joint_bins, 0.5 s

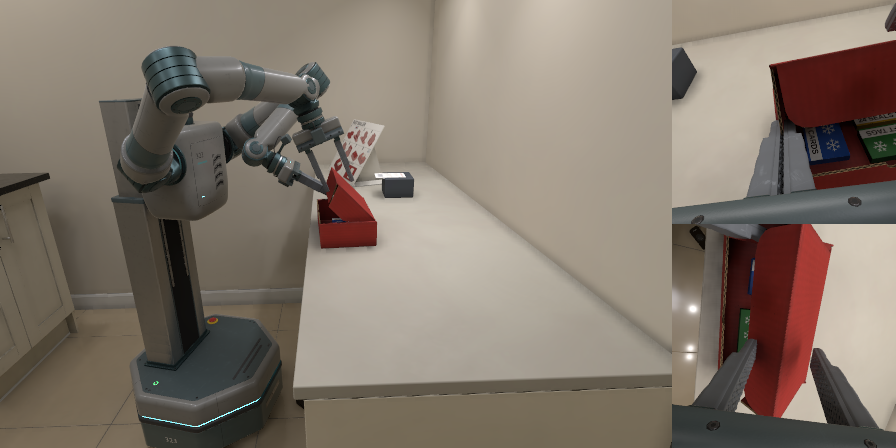R joints 129 36 -110 114 -78 70 -33, 595 -132 1018, 35 11 -93, 89 27 37, 62. L joints 123 -4 -112 128 -112 101 144, 540 -12 954, 82 25 -51, 27 -96 -3, 2. Torso joints 550. Base. Camera 829 -1157 1274, -22 92 -34, 97 22 -2

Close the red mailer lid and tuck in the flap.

138 136 134 138 137 137 127 124 128 128 128 128 128 128 128 0 128 128 128 128
